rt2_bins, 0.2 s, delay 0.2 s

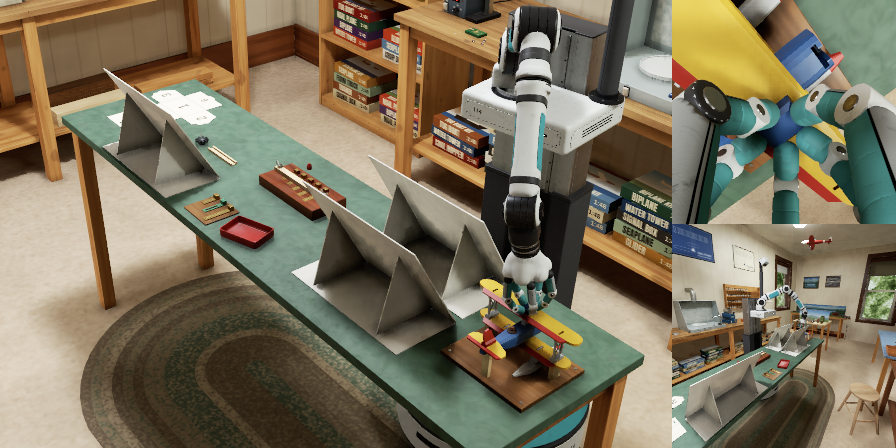R 504 376 154, -13 11 -99, 19 98 8, 18, tips 0 -19 144, 19 -6 145, 10 13 144, -8 14 143, -20 -5 145. Base. Camera 1987 1210 1395, -61 -59 -53, -70 72 0

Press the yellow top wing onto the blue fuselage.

0 128 128 127 128 128 128 251 128 128 128 128 128 128 127 128 129 128 128 128 128 128 128 128 128 128
